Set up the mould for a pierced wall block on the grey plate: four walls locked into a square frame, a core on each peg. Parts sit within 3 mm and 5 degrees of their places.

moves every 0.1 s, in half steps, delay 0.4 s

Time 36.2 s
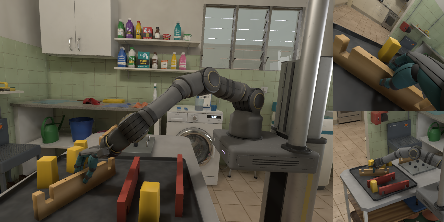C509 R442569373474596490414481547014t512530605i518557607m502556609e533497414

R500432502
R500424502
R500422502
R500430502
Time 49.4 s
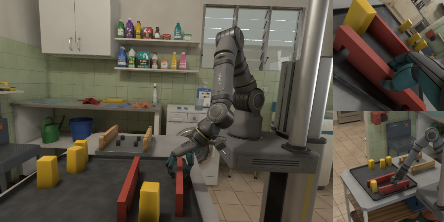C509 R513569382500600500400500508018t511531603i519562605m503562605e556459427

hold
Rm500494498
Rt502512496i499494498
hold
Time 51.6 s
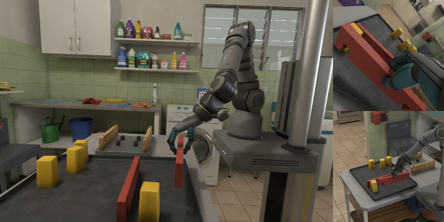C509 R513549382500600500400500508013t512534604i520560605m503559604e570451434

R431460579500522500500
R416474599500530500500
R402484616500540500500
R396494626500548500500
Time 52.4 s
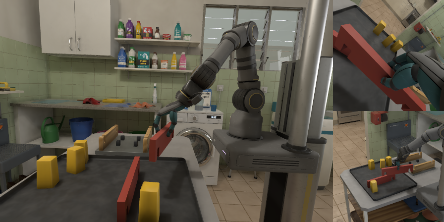C509 R499540399500600500403500525013t512534604i520560605m503559604e574449439

R412500645502568502500
R418500649502570502500
R428500653502570500500
R434498655500568500500
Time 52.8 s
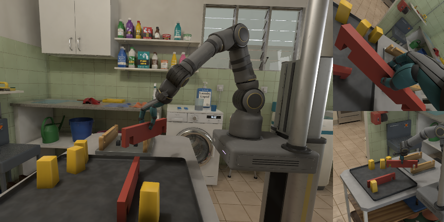C509 R483540419501600500416501554013t512534604i520560605m503559604e565452441

R442498659500566500500
R448498661500564502500
R454498663502560502500
R460498663502556502500
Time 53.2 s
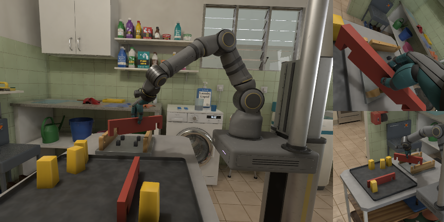C509 R470540442501600500441500581013t512534604i520560605m503559604e555457444

R464500657502550500500
R468502649502544500500
R472508630500534500500
R476514612500526502500
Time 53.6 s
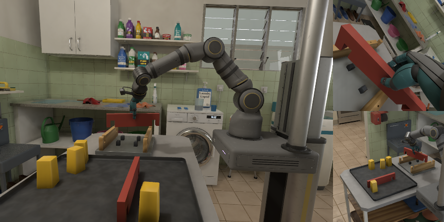C509 R462540467500600500472500596013t512534604i520560605m503559604e545463449

R481524584e471552536
R487530558
R493526534
hold
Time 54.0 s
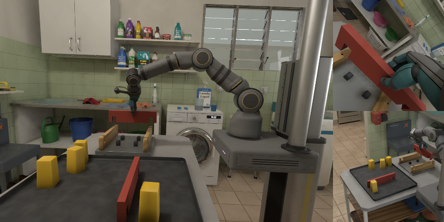C509 R457541489501600500495500600013t512534604i520560605m503559604e537473455

hold
hold
hold
hold
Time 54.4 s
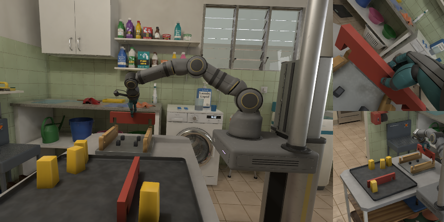C509 R454545498500600500499500600013t512534604i520560605m503559604e533480460

hold
R502498498
hold
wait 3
R502508500
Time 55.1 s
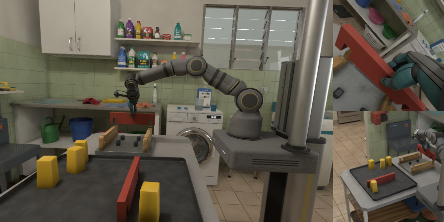C509 R454546499500600500499500600013t512534604i520560605m503559604e533481460

R502520500498500500500
R502532502
R500538502
R500540502
R500538500
R500532500
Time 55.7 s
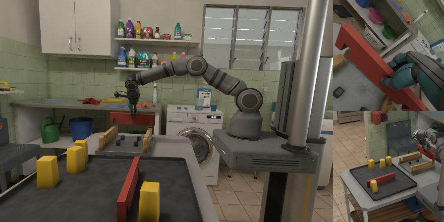C509 R455547498500600500499500600013t512534604i520560605m503559604e533480460

R500528500
R500524500
R500520500
R502522500
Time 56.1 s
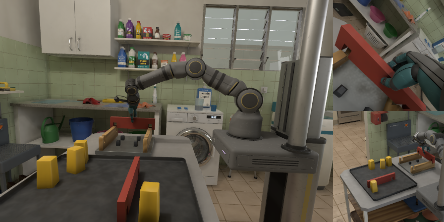C509 R455552499500600499499501600013t512534604i520560605m503559604e532483461

R502526500
R502530502
R500532502
R500528502
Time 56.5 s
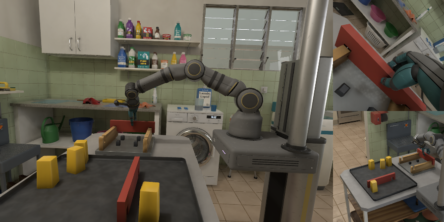C509 R454557498500600499499501600013t512534604i520560605m503559604e531484461

R500524500
hold
hold
hold
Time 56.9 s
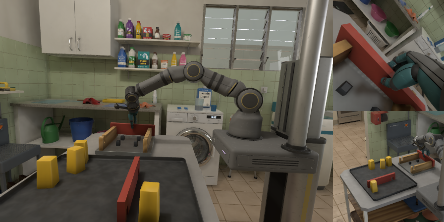C509 R455561498500600499499501600013t512534604i520560605m503559604e530486461

hold
Rt499497500i500505500m500505500
Rt500495499m500504499
Rt501496499i500505500
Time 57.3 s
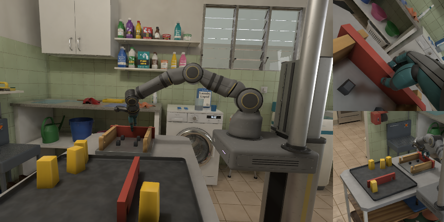C509 R455565498500600499499501600013t512533604i520560605m503559604e529488461

R500500502t500495500i500506500m500505500
Rt498492501i499504500m500506501
Rm500504501
hold
Rm501500501
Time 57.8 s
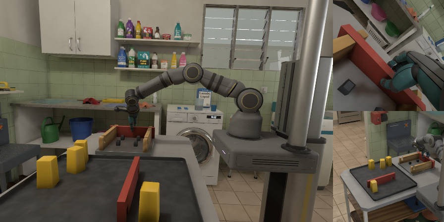C509 R455565498500600499499501600021t512530603i520564605m503563603e529488461

Ri499500501
hold
Rt500499500
hold
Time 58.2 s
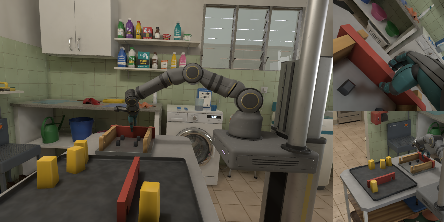C509 R455565499500600499499501600033t510523604i519568605m503568605e529488461

hold
R500478500
R500452500
R500422500
R502406500
R502404500
R502414500
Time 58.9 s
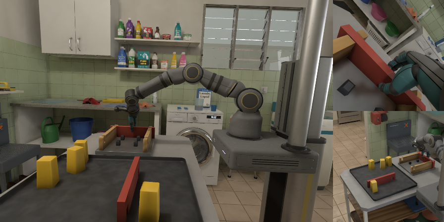C509 R454564498500600499499501600034t510522604i518568606m504568605e529488461

R500440502
R500466502
hold
hold
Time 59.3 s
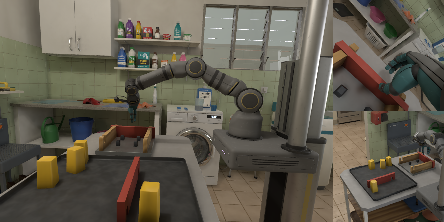C509 R455551498500600499499501600034t510522604i518568606m504568605e532482460

hold
hold
B500504500
B500514500
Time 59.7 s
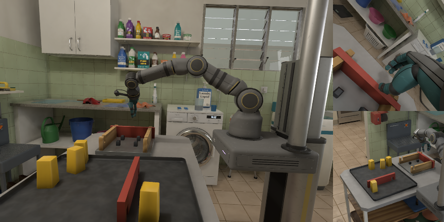C509 R455545499500600499499501600034t510522604i518568606m504568605e533480460

B500530501
B500545501
B500556501
B500561501
B500562501
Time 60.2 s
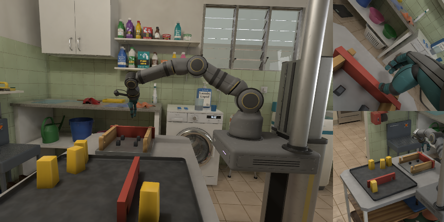C509 R455545497500600499499501600034t510522604i518568606m504568605e533480458

B499558501
B499549501
B500536501
B500520501
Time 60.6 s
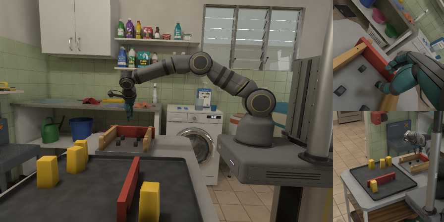C509 R454545472500600499499501600034t510522604i518568606m504568605e532480437

hold
hold
hold
hold
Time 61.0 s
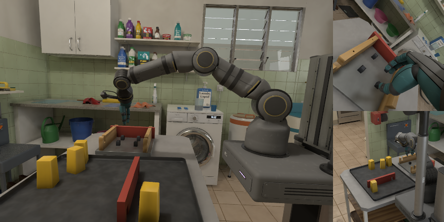C509 R454544455500600499499501600034t510522604i518568606m504568605e532480417

hold
hold
R502500496500498500500
R508500476500492500500
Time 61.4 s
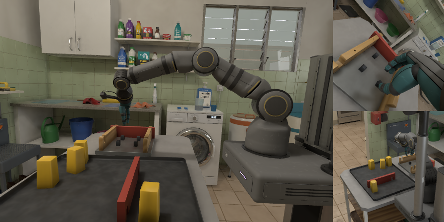C509 R453545453500600499498501600034t510522604i518568606m504568605e532480415

R516500448502482500500
R525502412504466500500
R533502384506452502500
R541502366508436502500
R545502358508426502500
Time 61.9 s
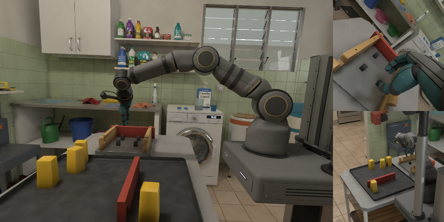C509 R454545452500600499496501600034t510522604i518568606m504568605e533479415

R545504358508420504500
R543506362508418504500
R541506366508418506500
R541504370508418506500
